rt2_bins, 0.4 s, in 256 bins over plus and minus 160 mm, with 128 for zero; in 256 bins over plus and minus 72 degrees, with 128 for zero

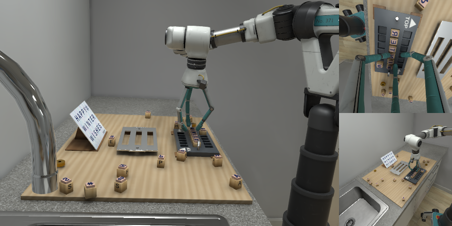R 420 -202 73, -5 -11 -99, 71 -70 4, 36, tips 0 -24 199, 21 12 199, -21 12 199. Base. Camera 935 610 360, -45 -86 -25, -89 46 5

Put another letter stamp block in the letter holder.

0 175 185 128 134 126 156 203 128 128 128 128 128 128 128 128 128 128 128 128
